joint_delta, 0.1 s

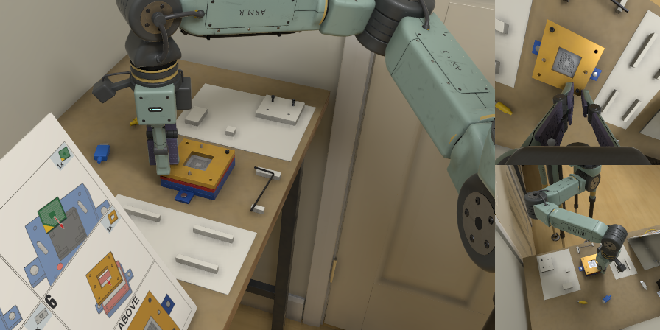R joints 75 100 -79 103 -77 98 20, 675 -181 48, 0 0 -100, -18 98 0, 13. Torso joints 547. Base. Camera 494 461 594, 6 -76 -64, -99 -10 3

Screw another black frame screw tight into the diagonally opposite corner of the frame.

R497487512504491514199500 B500500500
